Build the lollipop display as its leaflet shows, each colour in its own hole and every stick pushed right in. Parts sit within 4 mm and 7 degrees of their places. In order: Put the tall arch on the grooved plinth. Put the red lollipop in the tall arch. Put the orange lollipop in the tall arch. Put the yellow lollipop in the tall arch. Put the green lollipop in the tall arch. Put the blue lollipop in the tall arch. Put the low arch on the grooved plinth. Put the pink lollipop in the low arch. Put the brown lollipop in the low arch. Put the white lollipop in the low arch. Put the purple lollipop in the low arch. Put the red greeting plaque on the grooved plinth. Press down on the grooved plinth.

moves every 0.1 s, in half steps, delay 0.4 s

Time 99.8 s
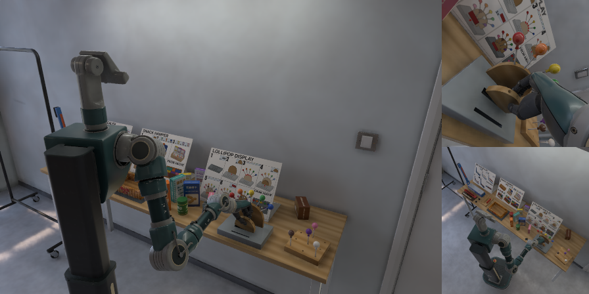C522 R532703536545589497547479586012t515532624i523558626m506559625r490543556l478542551e461670444

R489516504502502482500e473506502
R493514503507500489500e485500495
R496510501509500495500e493498492
Re497500497
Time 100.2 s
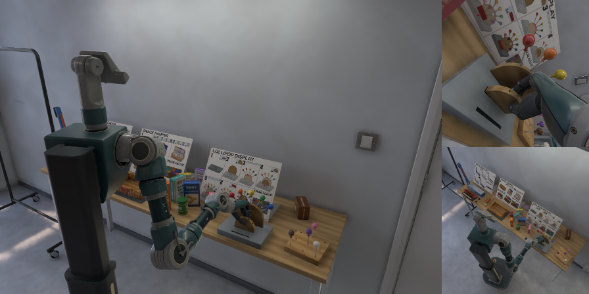C522 R531705537554584493544479587012t515532624i523558626m506559625r490543556l478542551e456672446

hold
hold
Rt504511497m500494498
Rt502506499i500497499m500497499
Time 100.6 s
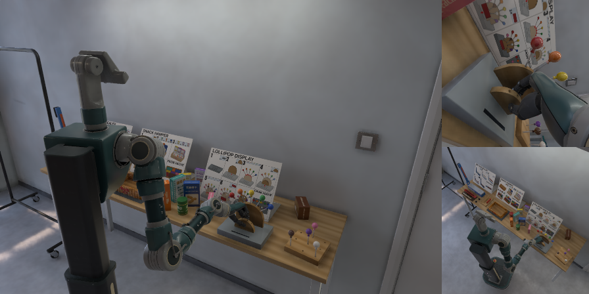C522 R530707537560580496543472586012t513532624i523558626m506560625r490543556l478542551e453672445

R498502501t499500500i500499500m499500500
R498500501t500499500i500501500m500501500
Rt500499500i500502500m500502500
Rt501498500i500503500m500502500
Rt501498500i500503500m500503500
R498490501t501494500i500508500m500505500r500498503l500499503
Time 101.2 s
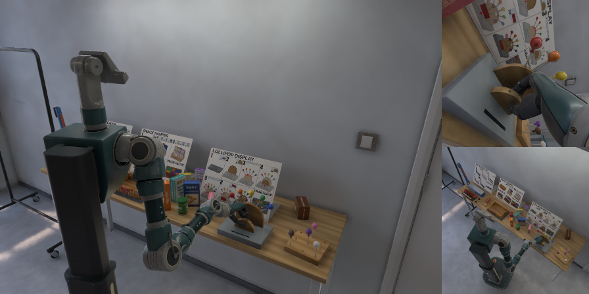C522 R530707538560580496543472586014t513530624i524559626m506561626r490543556l478542551e453672445

R494476502t501496500r500499503
R489462498t501498500i500504500r500498507l501498506
R481456490t501501500r500499505
R480460482r500500504l500500503
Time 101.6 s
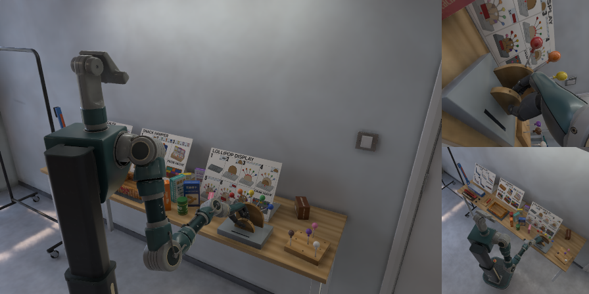C522 R530706538560580496543472586021t514527624i524563626m506564626r490543557l478541552e453672445

R482472481i500500499r500500502l500500502
R486484486r500500502l500500502
R493494494
hold
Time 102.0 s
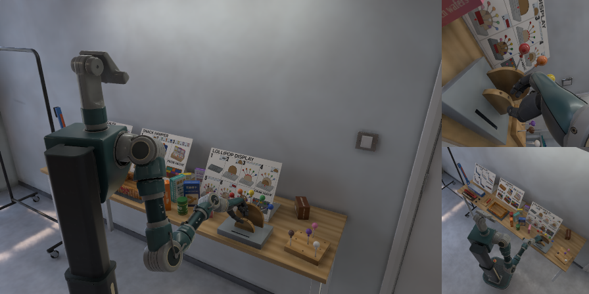C522 R527698536560580496543472586026t515526624i524567626m506567626r490541563l479539557e454671442

Rr500499501
hold
hold
R516492485508504504500t500497500i500503500m500503499
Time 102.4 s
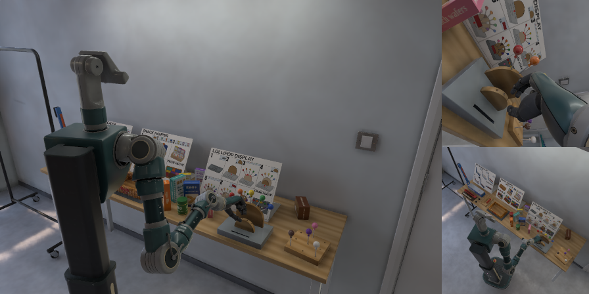C522 R525696534560580496543472586026t515526624i524567625m506567626r490540566l478539559e453670440

R534484470515510507500t500492500i500509500m500509499
R551478459522514509500t500490500i500510500m500511500
R560478454527516509500
R562478453528518511500
R560480456528518513500
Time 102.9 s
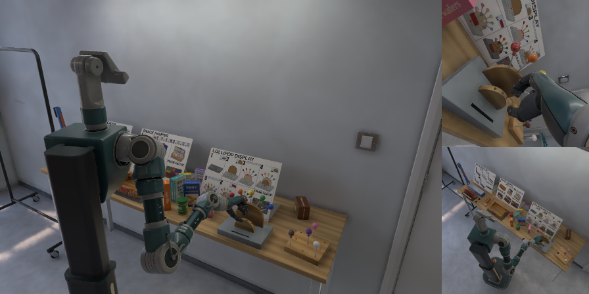C522 R530694530557582500548467581036t515521624i524573625m506573625r490540566l478539559e453669438

R562482460528516511500
R563484463527516509500
R573486466527518509500
R582490469528518511500
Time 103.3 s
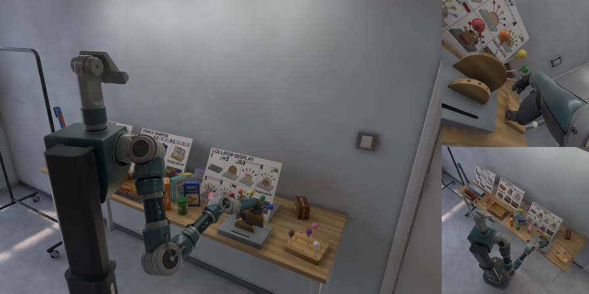C522 R542690522551585509559457568047t515516624i524578625m506578625r490540566l478539559e455666434

R584494475528518511500
R585498483528518511500
R583498492528518513500
R581498499530518510500e553498533
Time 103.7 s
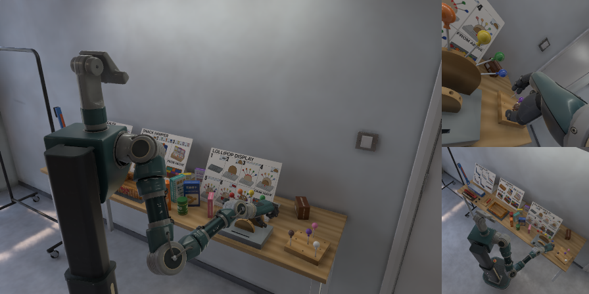C522 R558688515546586521571450550047t515516624i524578625m506578625r490540566l478539559e461664433

R581498504530518510500e552500542
R581500510528518511500e552502553
R578500515528518511500
R571504518528518511500
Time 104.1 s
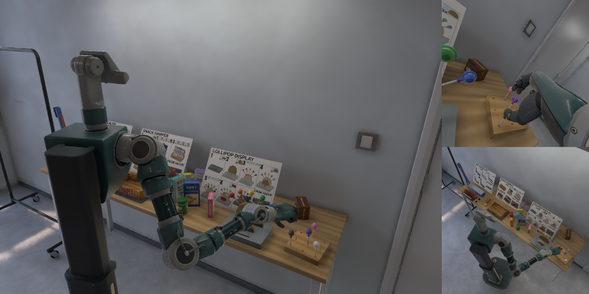C522 R579687513542584536582448526047t515516624i524578625m506578625r490540566l478539559e471664439

R559508516522516509500
R547512517515512507500
R533520515508506504500
R522522513
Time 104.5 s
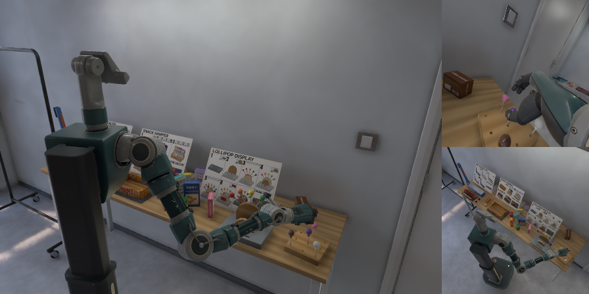C522 R596688517540578548588453504047t515516624i524578625m506578625r490540566l478539559e481664451

R509514507
hold
hold
hold
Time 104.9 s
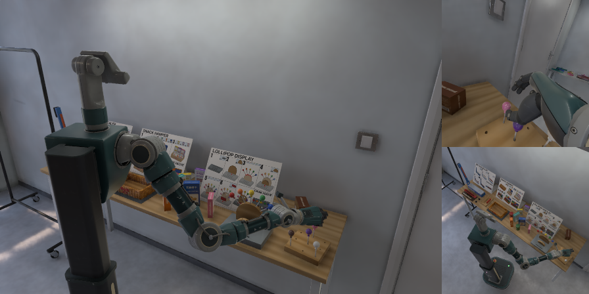C522 R603692519540577551589455498047t515516624i524578625m506578625r490540566l478539559e487663459

hold
hold
R500514506t500507500i500495500m500494500
R503530514t500512500i500489500m500489500
R505534513t500513500i500489500m500488500
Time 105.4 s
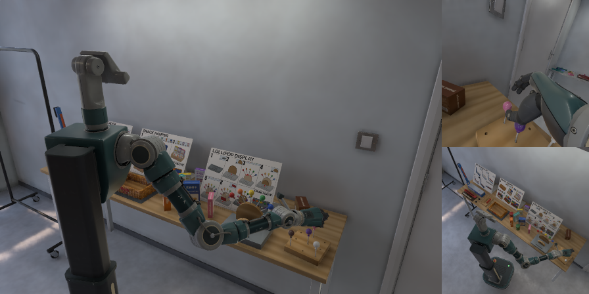C522 R603692520540577550589455498047t515516624i524578625m506578625r490540566l478539559e488663460

R504528511t500511500i500489500m500488500
R500514506t501502499i500499500m500498499
Rt501507498i500497499m500496498r500500498l501500499
R497500499t501513496i499495498m500494497r500500497l501500497
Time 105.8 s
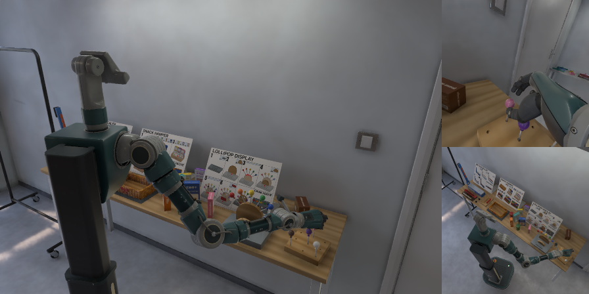C522 R604699522540577550589455498024t515528624i524567625m506567625r490540566l478539559e489663463

R497498499t501515495i499493498m500492497r500500497
Rt501514496r500500497l501500497
Ri499493498r500500497
Rm499492497r500500497l500500498
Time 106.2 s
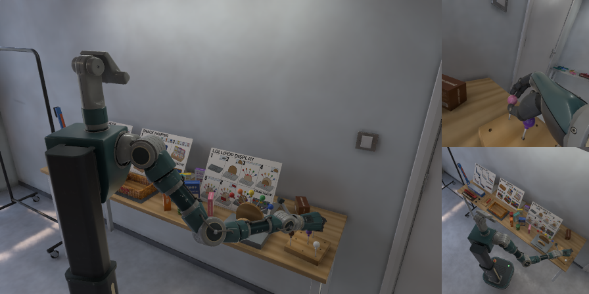C522 R605700523540577550589455499018t515531624i524564625m506564624r490540564l479539558e490662464

Rr500500497l500500498
hold
Ri499494499r500501497l500501498
hold
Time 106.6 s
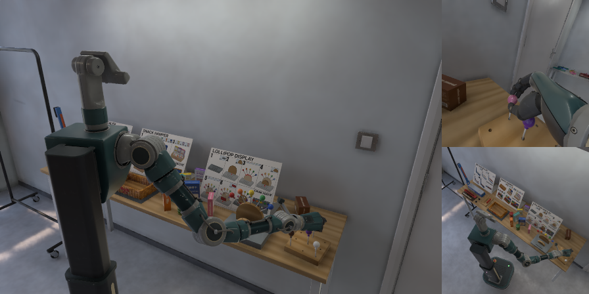C522 R605700523540577550589455499017t515532623i524564624m506564624r490540560l479540555e490662464

hold
Rr500501499l500501499
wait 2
R496474501m500493498r499501499l500501499
R492448501500498500500
R468436499496494495500t500514496i499493498m500492498r500502499
R438436495492488490500
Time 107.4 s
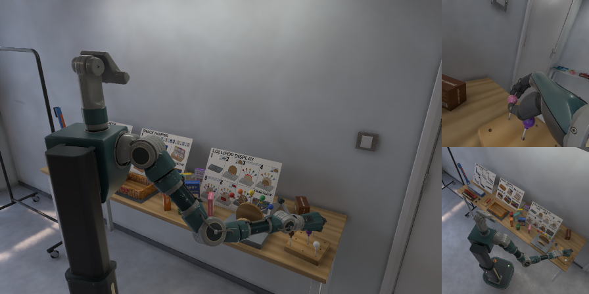C522 R605700523540577550589455498017t515532624i523564625m506564624r490541557l478541552e490662464

R418438492489484489500
R410442493487484488500
R404448495486482486500
R401450499486482486500
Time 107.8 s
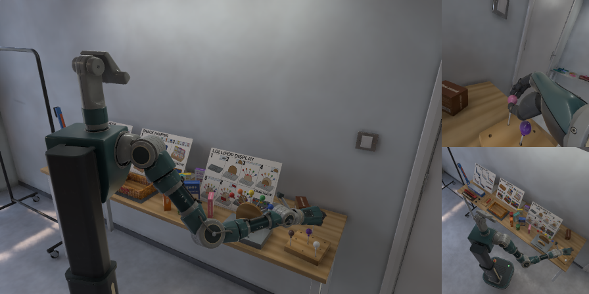C522 R600690523540577550588453502016t515532624i523564625m506564625r490543556l478542551e484664458

R398456502486480486500
R396464507486480486500
R394474514486482486500
R394484520484482487500
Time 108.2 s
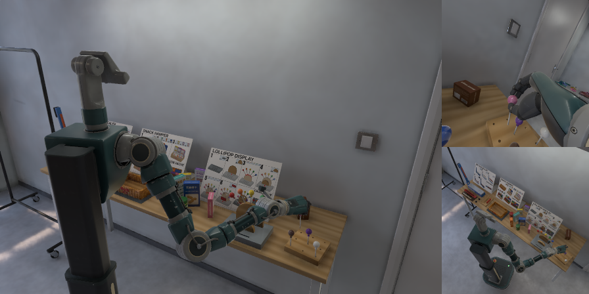C522 R581678521542578547582445518016t515532624i523563625m506564625r490543556l478542551e473666445

R394494529484482487500m500491496
R395502533486482486500
R398510541487482488500
R399516544487480488500
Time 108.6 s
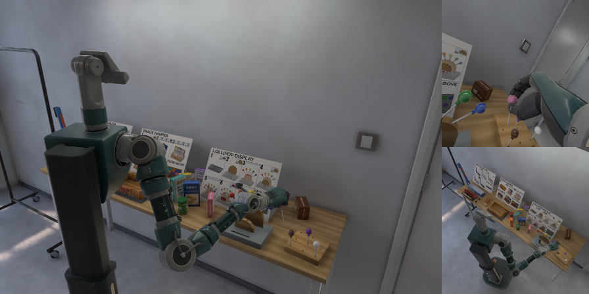C522 R559670523544578544572440534016t515532624i523563625m506564625r490543556l478542551e461665436

R404522551486480486500
R409528553486482486500e461510510
R412532556486482486500
R415536558484482487500
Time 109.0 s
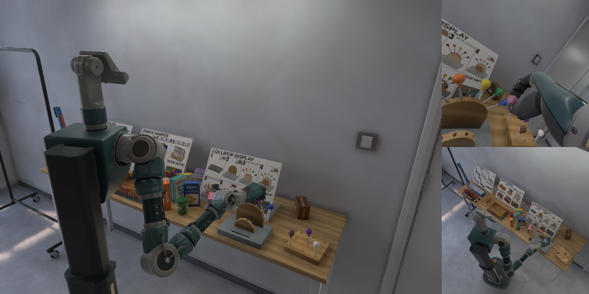C522 R537671530547578541561438549016t515532624i523563625m507564625r490543556l478542551e449667434

R428538553485482489500
R443538543488484490500
R468538523493490494500
R489534506
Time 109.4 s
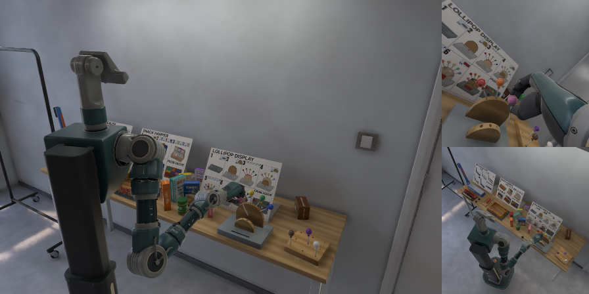C522 R515679543550578538545439565016t515532624i523563625m507564625r490543556l478542551e439670438

R500520500
R500506500500500500500
hold
hold
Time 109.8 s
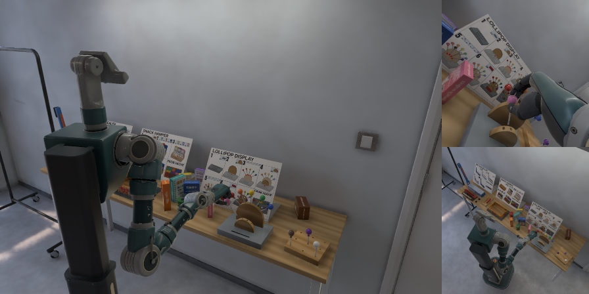C522 R508686548551577538536441572016t515532624i523563625m507564625r490543556l478542551e436671441

hold
hold
R500500500
hold
hold
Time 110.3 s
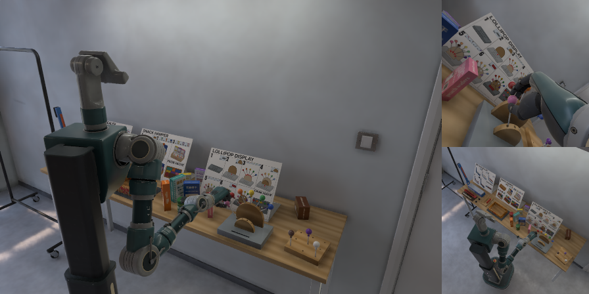C522 R508688548551577538536441572016t515532624i523563625m507564625r490543556l478542551e436671441

hold
R501504497504498499500
R505508496506496498500
R506512493
R506512493
R509514495
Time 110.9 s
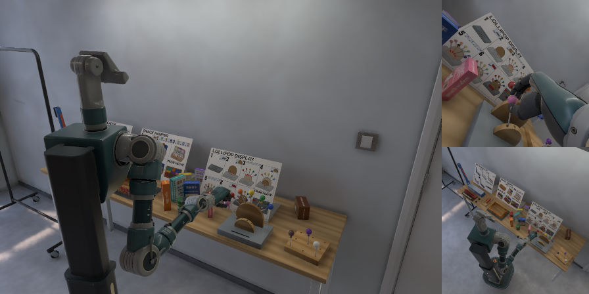C522 R508688548551577538536440572016t515532624i523563625m507564625r490543556l478542551e436671441

R511514494
R509516495499498498500
R505518496496498495500
R501514497495500493500
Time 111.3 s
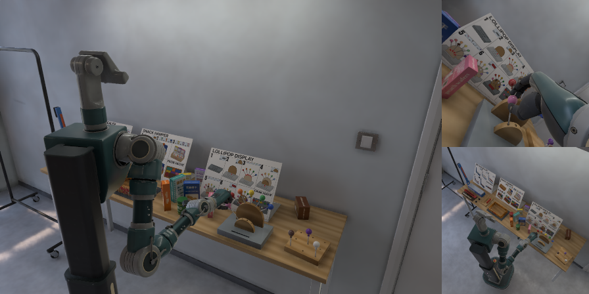C522 R511691547551576541535439571016t515532624i523563625m507563625r490543556l478542551e437671439

R500510500
R500504500499500498500
hold
hold
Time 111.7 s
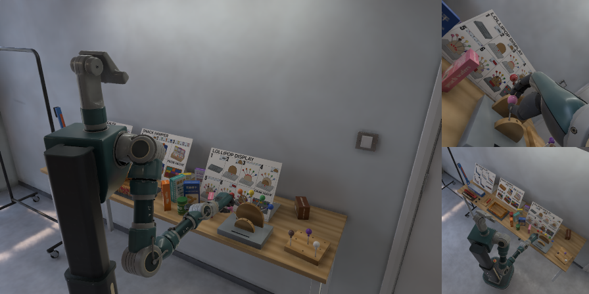C522 R512694546552575540533439572016t515532624i523563625m507564625r490543556l478542551e438670439

Rt501507498i500497499m500495498
R497500499t500499500i500499500m500499500
Ri500501500m500501500
R498500501t500498500i500502500m500502500
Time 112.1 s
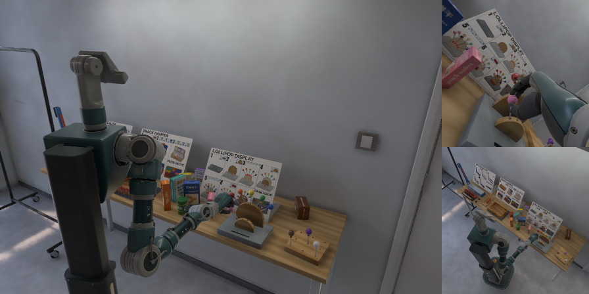C522 R512695546553575540532439573017t515532624i524564625m507564625r490543556l478542551e437671439

Rt500498500i500502500m500502500
Rt500497500i500503500m500502500
Rt500492500i500508500m500507500r500498504l501498502
Rl500499502
Rt500494500i500504500r500498507l500499504
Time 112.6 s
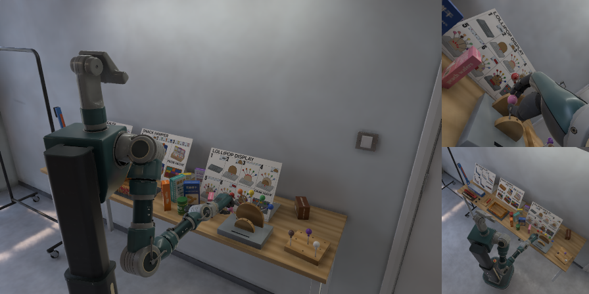C522 R512695546553575539532439573021t515530624i524566625m507566625r490543556l478542551e437671439

R494494500i500501500l500499503
R483478496t500493500i500505500m500506500l501497504
R479466484497502499500r500500502l501498503
R501470457493506498500r500500502l501499503
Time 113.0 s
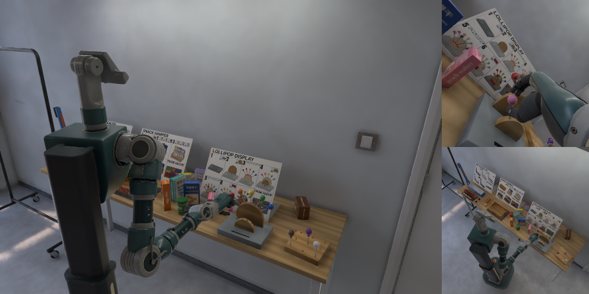C522 R512695546553575539532439573035t515522624i524573625m507572625r490541559l478541553e437671439

R530482431487508499500r500500502
R551492421483510500500
R562496421483512500500l500501501
R569498427482512498500
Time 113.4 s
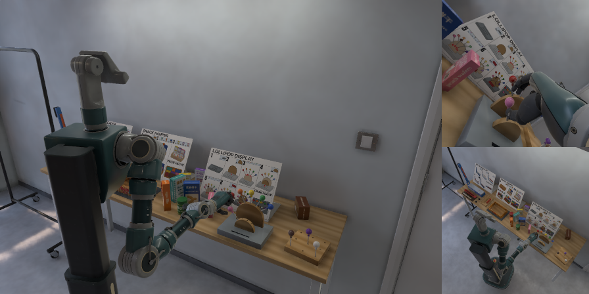C522 R510690543554575538532440573046t515516624i524577625m507578625r490541564l479538557e435668435

R576500435480510499500
R586500444480510499500
R593498457482512498500
R598498470482512498500
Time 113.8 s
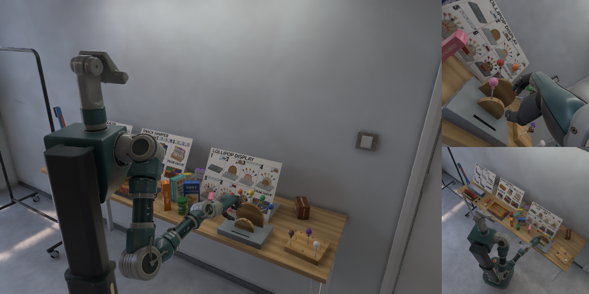C522 R524688524557579522539450578048t515515624i524578625m507579625r490541566l479539559e444661425

R600498482482512498500e590480513
R602500492480512497500
R598502499482512498500
R582506501485510499500
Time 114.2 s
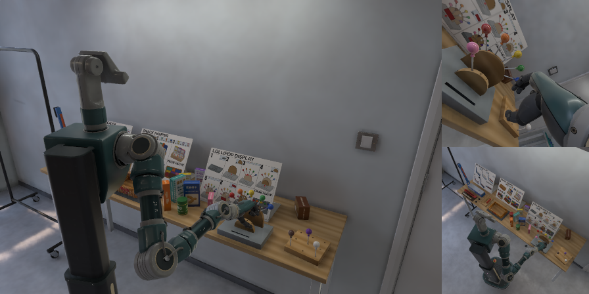C522 R541688514559581509544459580048t515515624i524578625m507579625r490541566l479539559e460655422

R560512501489506498500
R540518500
R525522497
R510514498
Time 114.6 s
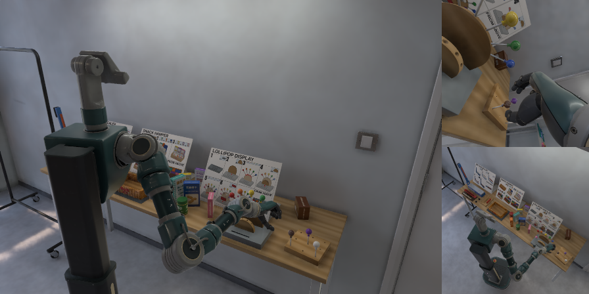C522 R563689512559580493551469581048t515515624i524578625m507579625r490541566l479539559e477652428

R502504499
hold
hold
R504516500t500504500i500497500m499497500
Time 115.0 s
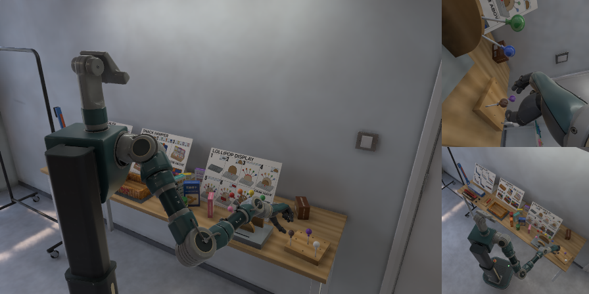C522 R572693511560580489552472581048t515515624i524578625m507579625r490541566l479539559e481652432

R513530500t500509500i500491500m499491500
R515534499t500512500i500488500m500488500
R510526498t500511500i500488500m500488500
R504514499t500509500i500495500
R500504500500502500500t500504500i500495500m500495500
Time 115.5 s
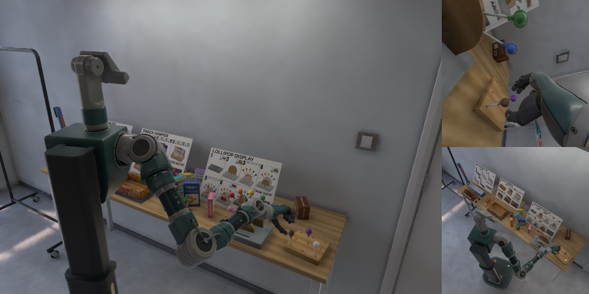C522 R573695511560579489552472581045t515517624i524576625m506577625r490541566l479539559e481654433

Rt500498500i500499500m500499500
R497500499500500500500t501504498i499497499m500496498
Rt501511496i499495498m500494497r500500497l500500497
Rt502516496i499493498m500493497
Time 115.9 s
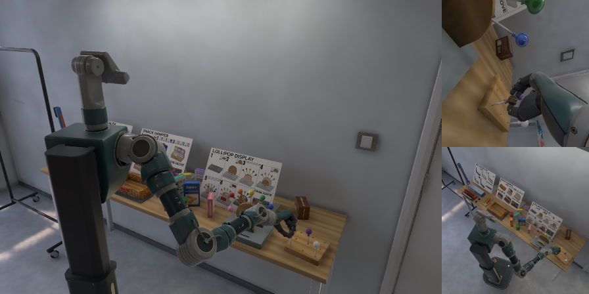C522 R575700511560579489552472581020t515529624i524565625m506565626r490541566l479539559e481655435

Rt501514496l501500497
Rt501509498i499495499m500495499r500500497l501501498
R498494501l501501498
R496474501r500500497l500500498
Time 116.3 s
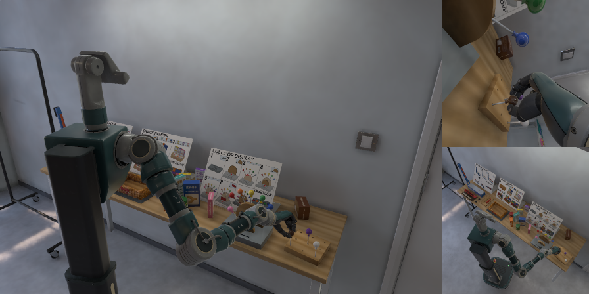C522 R575700511560580489552472581018t515530623i524562625m506563625r490541563l479539557e481655435

R490452502500498500500t500509498r500500497l500500498
R458448501497490499500
R423456499494482496500r499501497l500501498
R400466501493476494500t501510497
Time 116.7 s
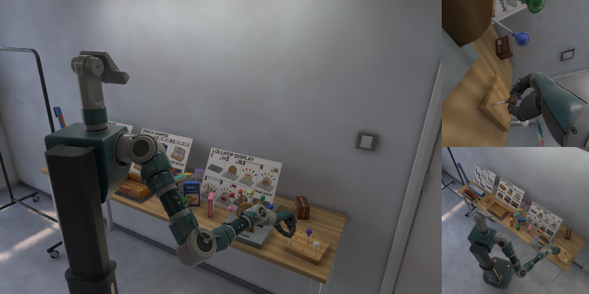C522 R575698511560580489552472581018t516530624i524562625m506563625r491541560l479540554e481654434

R393472504492472495500t501512496i499495498m499494497e473458444
R393474517492470496500t501514496i499494498m499493497r500501499l500501499
R397474532492470496500t501514496i499493498
R403474549492470495500t501515496i499492498m500492497r500501499
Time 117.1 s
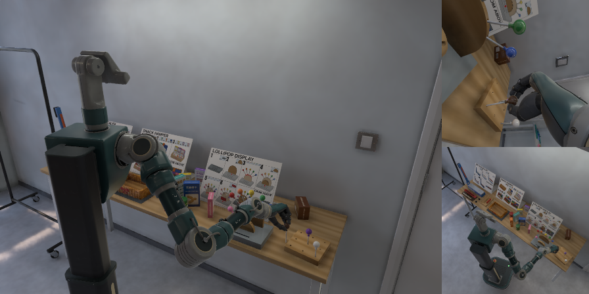C522 R564689511562578493544473586018t515529624i524562625m506563625r490541558l479541552e477648424

R410472562492470495500r500501499
R422472576492470495500
R433476583492470496500t501513497i499494499m500493498
R446482582492470496500t501515496i499494498m500493497
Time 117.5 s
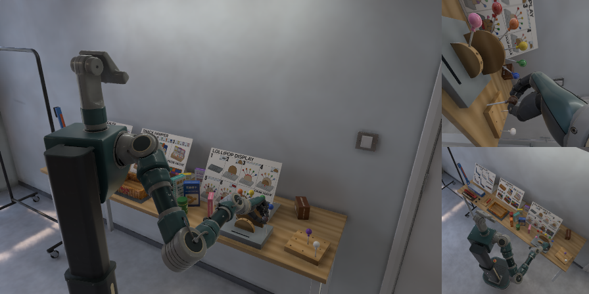C522 R542683516566575502523478595017t515530624i524562625m506562625r490542556l478542551e474641417

R458492571492472496500t500511497i499496498m500495498
R474508550495482498500
R486520526
R493516511i499495499m500494498
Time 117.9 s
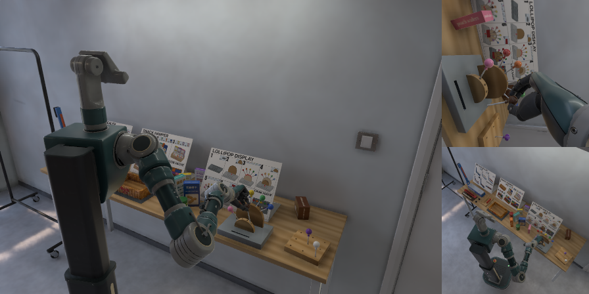C522 R526678533567573512500483599017t515530624i524561625m506562625r490543556l478542551e485639423

hold
hold
hold
R499504498499502503500
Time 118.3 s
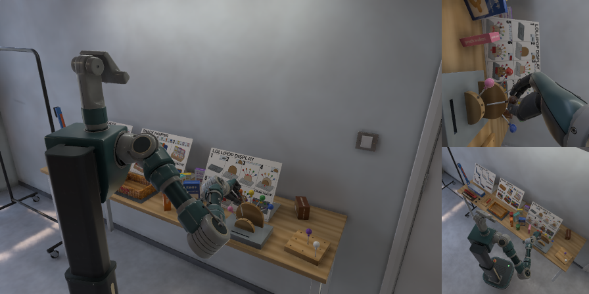C522 R521680542566573517490487599017t515530624i524562625m506563625r490543556l478542551e490641429

R499508496497502503500
R499512498
R501514497498500501500
R501518497e504496500
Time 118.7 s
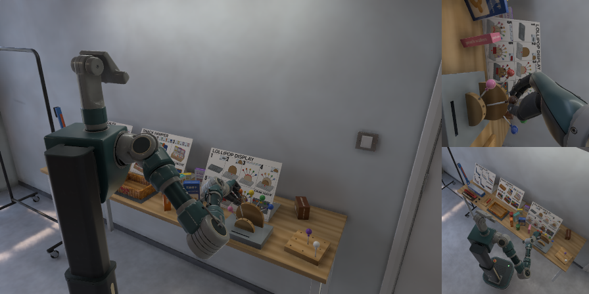C522 R521680542566573516490487599017t515530624i524562625m506563625r490543556l478542551e490641429

R501520497
R500520500499500496500
R498518501496500495500
R496516501496500495500
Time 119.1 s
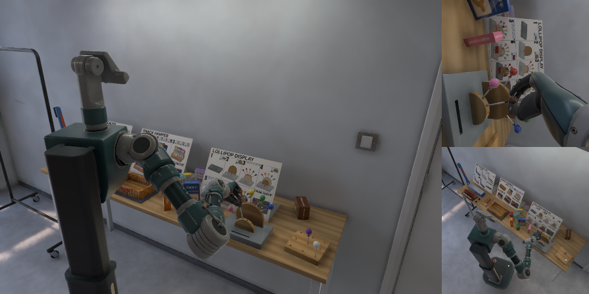C522 R522684541565574515491488599017t515530624i524562625m506563625r490543556l478542551e491641429

R496510501498500494500
R496506501
Rt501512496i499494498m500493497
Rt502514496i499493498m500492497
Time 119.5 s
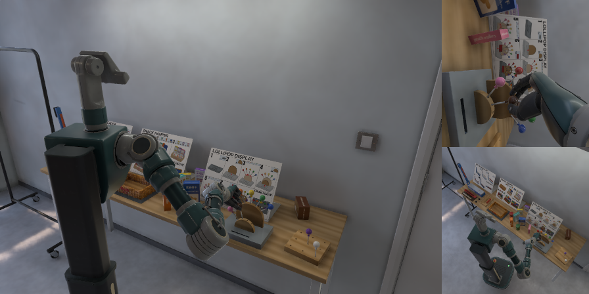C522 R522687541567573514491490599017t515530624i524562625m506563625r490543556l478542551e490643430

Rt502516495m500491496
Rt501512497i499495499m500493498
R499502498t500504499i499498499m500498499
R499500498t500499500i500501500m500501500
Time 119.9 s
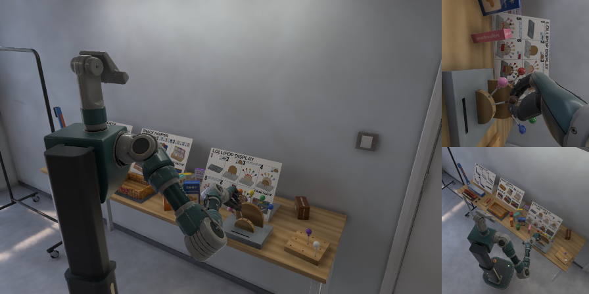C522 R522688541568572514490490599017t515530624i524561625m506563625r490543556l478542551e489644430

Rt500499500i500502500m500501500
R500500500t500498500i500502500m500502500
Rt500498500i500502500m500502500
Rt500494500i500507500m500507500r500499501l500499501
Rt500492500i500509500m500509500r500497503
Rt501494500m500507500r500498506l500498505
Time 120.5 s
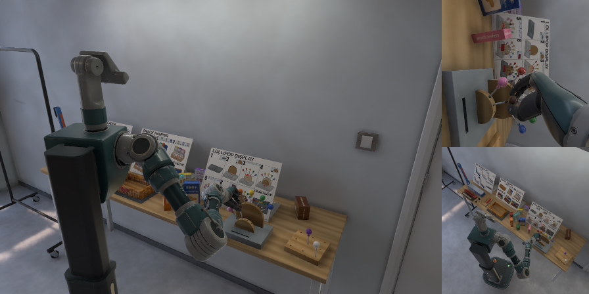C522 R522688541568572513490491599021t514528624i524563625m506565625r490543556l478542551e489644430

Rm500503500l500499504
R494492500t500497500i500503500m500502500r500500503l501498504
R483474500t500495500i500506500m500505500r500500502l501499504
R484462487499502498500r500500502
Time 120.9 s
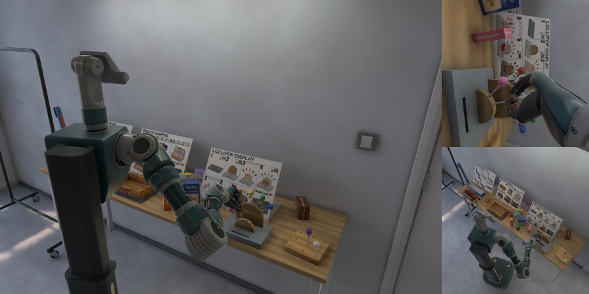C522 R522688541568572513490491599036t515521624i524572625m506573625r490540559l478540553e489644430

R503460458503510497500r500500502
R526466433506516493500r500500502
R543474420505520492500r500500502l500500501
R553480418507522491500
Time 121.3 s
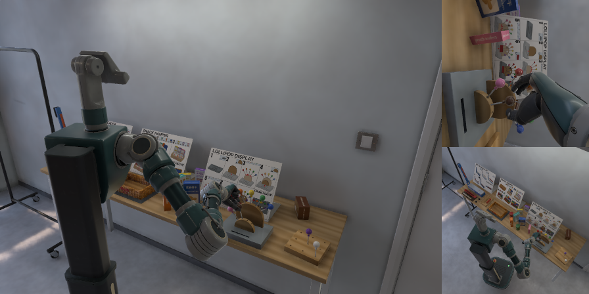C522 R520682539569571513492491599047t515516624i524578625m506578626r490540563l479539559e489642428

R558486421507522491500
R564488425507522491500e436508473
R570492431505522492500e446518486
R575496438505522492500e464518496
